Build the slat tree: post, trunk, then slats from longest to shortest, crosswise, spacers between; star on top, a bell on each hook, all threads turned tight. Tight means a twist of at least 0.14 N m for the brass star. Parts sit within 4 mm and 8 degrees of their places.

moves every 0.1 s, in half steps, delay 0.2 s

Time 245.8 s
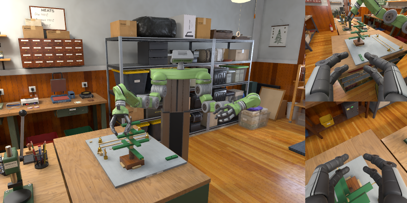C515 R455616518508580441400504493035t518475647i518525646m482525646r482475647e480597619 L605607563409539487485500599038t518527647i518473647m482473647r482527647e637613639

R423554553494488494500
R428554562494490494500
R435556569492490494500
R442556572490492495500
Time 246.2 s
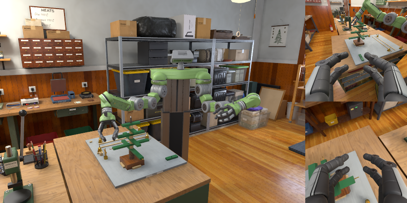C515 R437628527517577438402508482035t518475647i518525646m482525646r482475647e469603626 L605607563409539487485500599038t518527647i518473647m482473647r482527647e637613638

R450556578488494496500
R457554584487496498500
R465554590484498501500
R470554592482498502500
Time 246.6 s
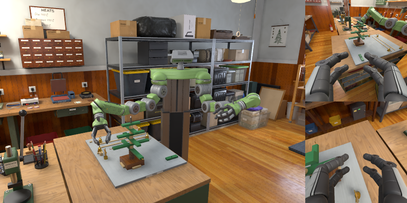C515 R424641542523572434403510476035t518475647i518525646m482525646r482475647e461615637 L605607563409539487485500599038t518527647i518473647m482473647r482527647e637613638

R474554593482498502500
R476554592482498502500
R479556587484498501500
R480552579484500503500
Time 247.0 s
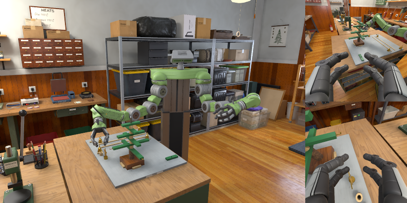C515 R416652561523563426404505474035t518475647i518525646m482525646r482475647e462633652 L605607563409539487485500599038t518527647i518473647m482473647r482527647e637613638

R488546551490500501500
R495538523
R498522507498498501500
Re500516500
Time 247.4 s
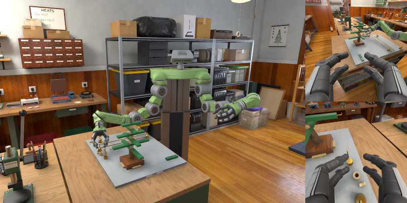C515 R412665576522555419404500474035t518475647i518525646m482525646r482475647e465644664 L605607563409539487485500599038t518527647i518473647m482473647r482527647e637613638

R503498503500500500500
hold
hold
hold
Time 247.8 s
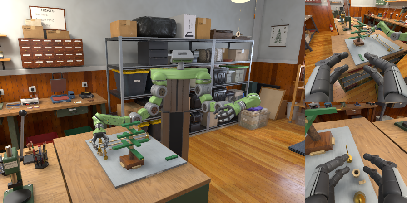C515 R412667577523554419404500473035t518475647i518525646m482525646r482475647e464646664 L605607563409539487485500599038t518527647i518473647m482473647r482527647e637613638

hold
hold
R502496499
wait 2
R503498503
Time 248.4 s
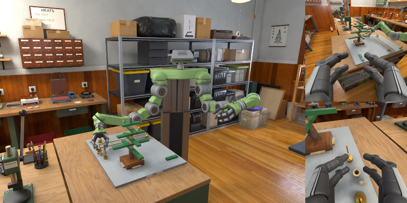C515 R412667576523554419404500473035t518475647i518525646m482525646r482475647e464645664 L605607563409539487485500599038t518527647i518473647m482473647r482527647e637613638

hold
R501504504
R501518502
R501528502
